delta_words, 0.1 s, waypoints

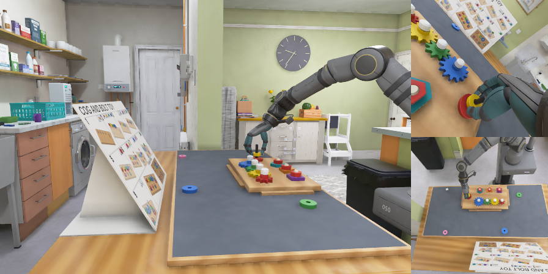R 190 201 999, 0 100 0, -100 0 -9, 24, tips 14 20 104, 18 57 105, 3 56 105. Base. Camera 265, 0 14 99, 100 -1 0

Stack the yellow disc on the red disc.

R down 9 near 1 cw 1 close 14t502512497i500492498m500498499 B501501500
